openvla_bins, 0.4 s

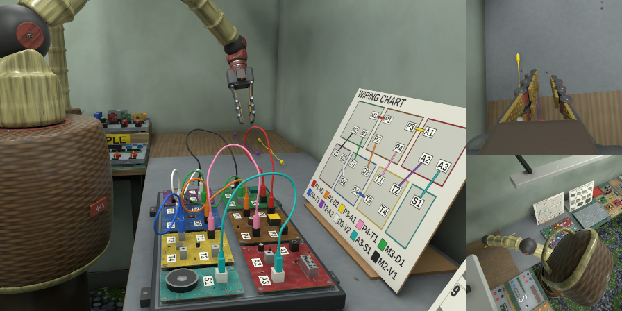R 46 -132 1331, 14 97 -21, -99 13 -8, 24. Base. Camera 1160, 1 -97 -26

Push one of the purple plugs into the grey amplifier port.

140 173 185 127 119 87 46 128 128 128
